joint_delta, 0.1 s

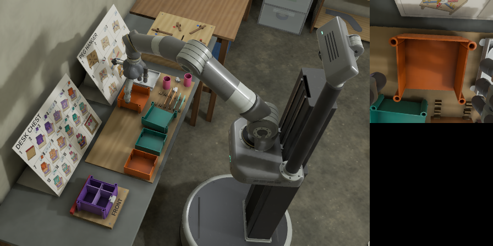R joints 7 46 -36 86 12 68 36, 595 -319 105, 0 0 -100, -27 -96 0, 128, tips 0 -77 176, 30 75 178, 0 74 178, -30 74 178. Torso joints 711. Base. Camera 458 1107 1608, -6 -63 -77, -100 -3 9

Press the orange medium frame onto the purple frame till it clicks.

R499501501504504493502501t500496500i500499500m500499500r500499500 B500500500
